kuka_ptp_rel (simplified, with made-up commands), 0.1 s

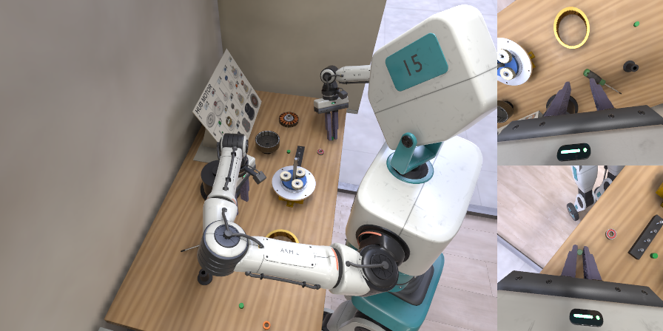R joints 87 66 -104 76 -69 89 -133, 401 -419 18, -31 26 -91, 64 77 0, 14. L joints 112 35 -107 100 107 -84 64, 459 150 161, 0 0 -100, -5 100 0, 48. Torso joints 378. Base. Camera 54 625 1052, 40 -52 -75, -82 -57 -4

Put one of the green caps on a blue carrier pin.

R: PTP_REL {A1 0.74, A2 0.34, A3 0.34, A4 0.75, A5 -0.04, A6 0.83, A7 0.70}
R: GRIP(0.0)
